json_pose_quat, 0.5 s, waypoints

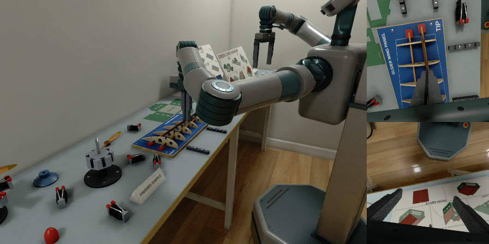R 442 -100 189, 0 0 -100, 0 100 0, 128. L 386 525 65, 0 4 -100, -94 -35 -1, 4. Base. Camera -282 1116 433, 69 -60 -40, -66 -75 -2
{"right": {"position": [0.442, -0.100, 0.189], "rotation": [0.002, 0.000, -1.000, 0.001], "gripper": 0.128}, "left": {"position": [0.386, 0.525, 0.065], "rotation": [0.015, -0.820, 0.572, 0.013], "gripper": 0.004}, "base": [0.000, 0.000, 0.000]}

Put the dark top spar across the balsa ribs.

{"right": {"position": [0.443, -0.100, 0.189], "rotation": [0.001, 0.000, -1.000, 0.001]}, "left": {"position": [0.385, 0.525, 0.057], "rotation": [0.012, -0.820, 0.571, 0.016], "gripper": 0.000}}
